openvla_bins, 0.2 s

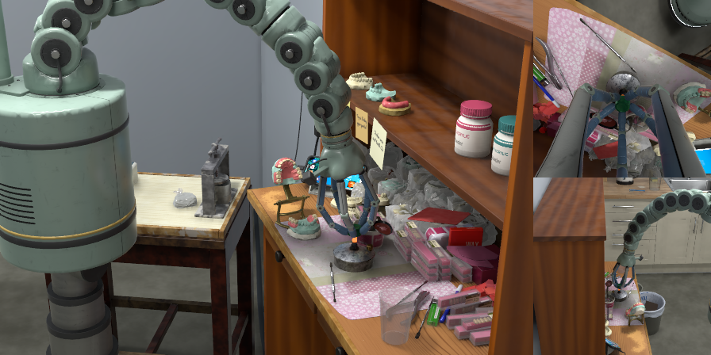R 179 104 1672, 21 87 44, 21 -48 85, 24, tips 0 -16 191, 17 -5 190, 11 15 192, -11 16 191, -17 -6 191. Camera 835, -1 -92 -39

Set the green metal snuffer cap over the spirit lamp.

128 134 131 128 128 128 13 128 128 128 128 128 128 128 128 128 128 128 128 128 128 128
